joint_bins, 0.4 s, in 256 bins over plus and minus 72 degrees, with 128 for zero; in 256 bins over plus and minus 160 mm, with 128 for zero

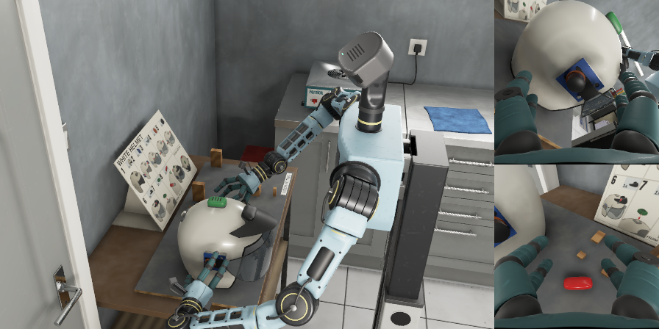R joints 41 71 -85 103 -117 -11 -89, 496 -213 111, 68 60 -41, 64 -76 -4, 72, tips 19 -44 131, 19 44 131, -19 44 131, -19 -44 131. L joints 17 30 -15 57 -57 95 -147, 448 185 140, -1 -100 0, -63 0 78, 112, tips 19 66 131, 19 -66 131, -19 -66 131, -19 66 131. Torso joints 831. Base. Camera 99 1280 1189, 18 -84 -52, -98 -21 1

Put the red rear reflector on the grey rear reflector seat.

124 126 129 124 123 124 130 166 128 128 128 128 128 128 128 128 128 128 128 128 128 128 128 128 128 128 128 255 128 128 128 128 128 128 128 128 128 128 128 128 129 128 128 128
